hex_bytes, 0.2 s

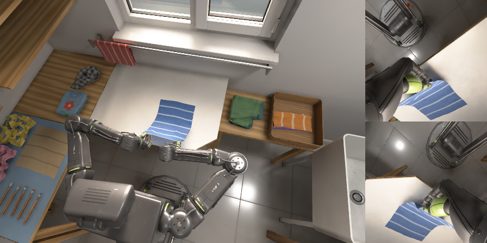R -84 963 274, 20 56 81, -15 83 -54, 0, tips 12 42 124, 18 49 125, 4 49 126, -13 47 122, -28 49 109. L -281 963 330, 21 56 80, 14 -83 54, 0, tips 14 -43 125, 21 -51 126, 4 -50 126, -13 -47 122, -28 -49 109. Base. Camera 1887, -6 92 39, 100 7 0

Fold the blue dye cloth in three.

7F06FF7267327F5809FFF8008008008008008008008008008008008008008008007FB90172E8C07FE804FFF800800800800800800800800800800800800800800800800800800
